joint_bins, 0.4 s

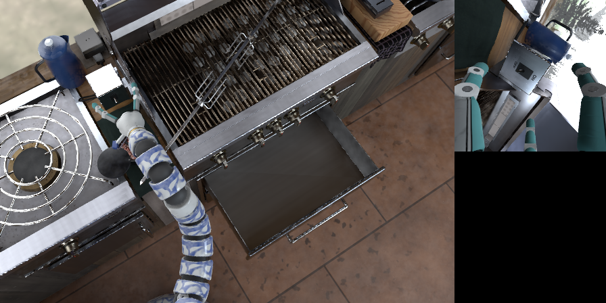R joints -48 20 23 24 43 -28 6, 840 314 1078, 67 66 -33, 24 23 94, 142, tips 0 -82 146, 71 41 147, -71 41 147. Torso joints 316. Camera 334 -166 2313, 32 7 -94, 23 -97 1

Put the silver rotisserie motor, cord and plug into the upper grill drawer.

119 129 126 122 118 133 116 255 128 128 128 128 128 128 128 128 128 128
